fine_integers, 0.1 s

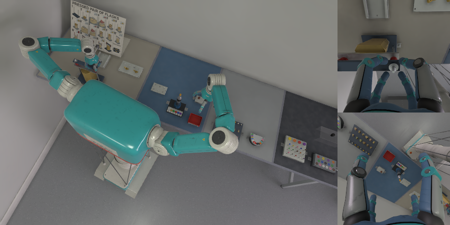R 338 -363 1281, 0 0 -100, 0 100 0, 126, tips 0 -73 123, 72 0 123, 0 72 123, -72 0 123. L 312 382 1052, -1 -1 -100, 80 -60 0, 34, tips 0 24 123, 25 0 123, 0 -23 122, -23 0 123. Base. Camera -293 -350 2419, 38 10 -92, 47 -88 10
33756,-36339,128140,-4,-31407,-4,12610,0,-7258,12321,7243,0,12326,0,7239,12327,-7241,0,12327,31190,38212,105198,28119,13977,-210,3406,0,2414,12341,2548,0,12275,0,-2332,12242,-2310,0,12279,0,0,0

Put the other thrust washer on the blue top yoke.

33775,-36327,128139,-4,-31412,-3,12610,0,-7253,12323,7235,0,12329,0,7235,12329,-7235,0,12329,31229,38257,105726,28115,13972,-213,3471,0,2402,12356,2531,0,12369,0,-2440,12288,-2337,0,12276,2,2,3
